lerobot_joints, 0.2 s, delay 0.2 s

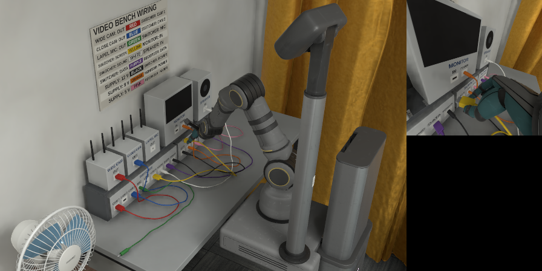R joints -9 25 -30 123 28 -14 47, 523 -177 165, 59 15 -79, 24 -97 -1, 6, tips 13 27 104, 15 53 106, 5 38 52. Torso joints 590. Base. Camera -391 1170 1174, 46 -72 -52, -85 -53 0
{"j1.pos": -9.3, "j2.pos": 24.6, "j3.pos": -29.8, "j4.pos": 123.3, "j5.pos": 27.7, "j6.pos": -13.7, "j7.pos": 46.6, "grip.pos": 8, "thumb_x.pos": 13.2, "thumb_y.pos": 26.7, "thumb_z.pos": 104.0, "index_x.pos": 14.8, "index_y.pos": 52.9, "index_z.pos": 105.7, "middle_x.pos": 5.3, "middle_y.pos": 37.9, "middle_z.pos": 52.4, "t1.pos": 589.7, "forward.pos": 0.0, "left.pos": 0.0, "turn_left.pos": 0.0}

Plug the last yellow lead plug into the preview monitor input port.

{"j1.pos": -26.1, "j2.pos": 38.4, "j3.pos": -49.0, "j4.pos": 114.2, "j5.pos": 53.9, "j6.pos": -6.7, "j7.pos": 42.7, "grip.pos": 0, "thumb_x.pos": 17.4, "thumb_y.pos": 50.7, "thumb_z.pos": 94.1, "index_x.pos": 16.9, "index_y.pos": 29.3, "index_z.pos": 94.9, "middle_x.pos": 5.3, "middle_y.pos": 38.0, "middle_z.pos": 52.4, "t1.pos": 589.7, "forward.pos": 0.0, "left.pos": 0.0, "turn_left.pos": 0.0}
